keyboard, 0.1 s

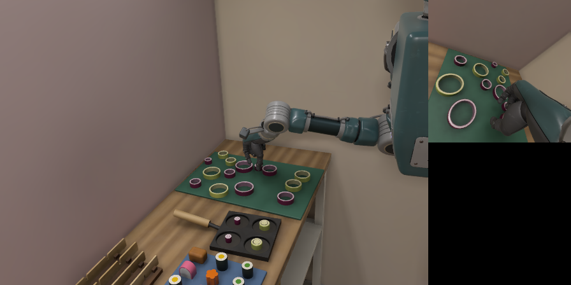R 77 583 1024, -1 100 2, -49 -2 87, 19, tips 15 23 125, 15 71 125, 7 44 74, -10 40 66, -21 39 60. Base. Camera 660, -4 43 90, 100 9 0

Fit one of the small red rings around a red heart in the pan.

> d3 f2 w8 e4 x1
